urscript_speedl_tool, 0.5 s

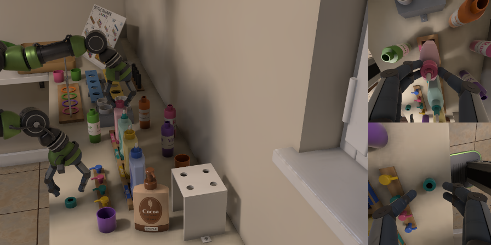R -334 750 1050, -2 100 0, -98 -2 -19, 52, tips 0 -35 145, 12 34 146, -12 34 147. L -229 649 1437, -2 100 0, 100 2 1, 26, tips 0 22 145, 12 -21 147, -12 -20 147. Base. Camera 812, 0 45 89, 100 0 0

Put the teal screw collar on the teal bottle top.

speedl(in_tool([0.000, 0.000, 0.000, 0.00, 0.00, 0.00]), a=5) # right
rq_move(150) # right
set_thumb([0.000, 0.000, 0.000]) # right
set_index([0.000, 0.000, 0.000]) # right
set_middle([0.000, 0.000, 0.000]) # right
speedl(in_tool([0.000, -0.002, 0.000, 0.01, 0.02, 0.73]), a=5) # left
rq_move(232) # left
set_thumb([0.000, 0.000, 0.000]) # left
set_index([0.000, 0.000, 0.000]) # left
set_middle([0.000, 0.003, -0.001]) # left
set_base([0.000, 0.000, 0.000])
